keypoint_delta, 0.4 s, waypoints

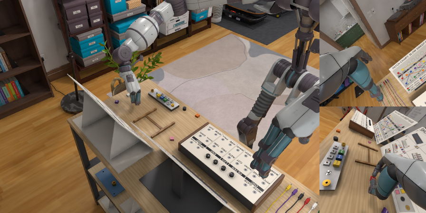R -138 900 1066, 0 100 0, 32 0 -95, 4, tips 24 40 133, 27 73 136, 9 56 79. L 262 454 369, 0 100 0, 86 0 52, 119, tips 22 14 152, 30 -130 154, 6 -130 154. Base. Camera 936, -1 66 75, 100 1 0

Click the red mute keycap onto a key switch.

R547477500509499497492499504t501507498i501493497m500500500 L501499501 B500500500
